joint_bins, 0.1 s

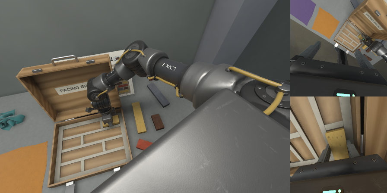R joints 74 5 -120 70 -55 -5 89, 515 -94 37, 0 0 -100, 93 -37 0, 50. L joints 139 16 -133 78 -77 50 140, 566 246 576, 0 0 -100, 0 -100 0, 110. Torso joints 931. Base. Head -37 54. Camera 109 -44 777, 46 -35 -81, -61 -80 0

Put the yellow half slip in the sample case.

127 128 128 126 128 128 127 92 128 128 128 128 128 128 128 255 128 128 128 128 128 128
